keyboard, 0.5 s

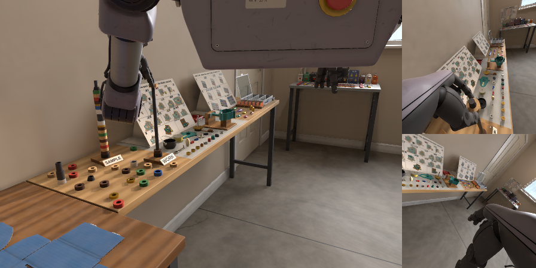R 409 140 934, 0 100 0, 0 0 100, 96, tips 15 -12 123, 26 105 124, 5 106 125, -16 106 122, -40 102 103. L -192 134 1085, 38 93 2, 17 -5 -98, 15, tips 15 -25 124, 22 -66 126, 5 -44 68, -12 -42 60, -27 -39 55. Base. Camera 445, -1 30 95, 100 2 0

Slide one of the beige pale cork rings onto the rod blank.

L> f120 w1 x14 thumb 1 2 0
